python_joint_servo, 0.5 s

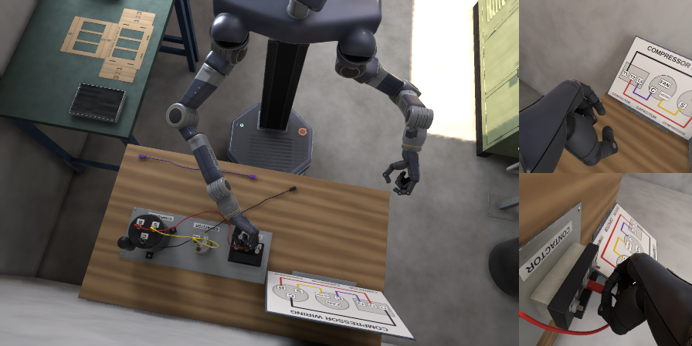R joints 31 60 -77 63 84 -18 -101, 727 -84 85, 91 -3 -42, 4 100 1, 0, tips 17 43 105, 19 51 107, 7 43 64, -10 41 58, -21 40 52. L joints 84 60 -53 112 64 -73 68, 498 363 265, 51 -57 -64, -75 -67 0, 9, tips 17 -29 107, 18 -64 107, 7 -43 74, -10 -40 66, -21 -39 59. Torso joints 541. Base. Camera 869 -81 1360, -32 2 -95, -9 99 5
right.servo_j([0.534, 1.051, -1.350, 1.100, 1.458, -0.308, -1.757])
right.gripper.move(0.000)
right.move_thumb(0.017, 0.043, 0.105)
right.move_index(0.019, 0.051, 0.107)
right.move_middle(0.007, 0.043, 0.064)
right.move_ring(-0.010, 0.041, 0.058)
right.move_little(-0.021, 0.040, 0.052)
left.servo_j([1.466, 1.049, -0.932, 1.948, 1.110, -1.271, 1.182])
left.gripper.move(0.009)
left.move_thumb(0.017, -0.029, 0.107)
left.move_index(0.018, -0.064, 0.107)
left.move_middle(0.007, -0.043, 0.074)
left.move_ring(-0.010, -0.040, 0.066)
left.move_little(-0.021, -0.039, 0.059)
torso.move(0.541)
base.move(0.000, 0.000, 0.000)

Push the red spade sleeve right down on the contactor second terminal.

right.servo_j([0.541, 1.052, -1.358, 1.120, 1.400, -0.308, -1.701])
right.move_thumb(0.023, 0.067, 0.085)
right.move_index(0.026, 0.025, 0.085)
right.move_middle(0.007, 0.044, 0.063)
right.move_ring(-0.011, 0.042, 0.056)
right.move_little(-0.021, 0.041, 0.051)
left.servo_j([1.465, 1.053, -0.929, 1.947, 1.113, -1.273, 1.184])
left.move_index(0.017, -0.064, 0.107)
left.move_little(-0.021, -0.040, 0.060)
